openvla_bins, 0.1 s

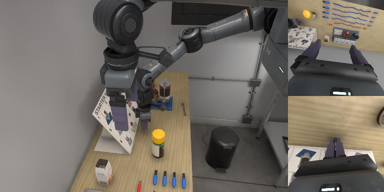R 2 157 1054, -1 80 60, 13 60 -79, 8. L -40 33 486, 3 80 60, -17 60 -78, 94. Base. Camera 797, -3 -80 -60

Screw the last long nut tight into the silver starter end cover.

132 115 129 126 119 137 0 128 128 128 128 128 128 255 128 128 128
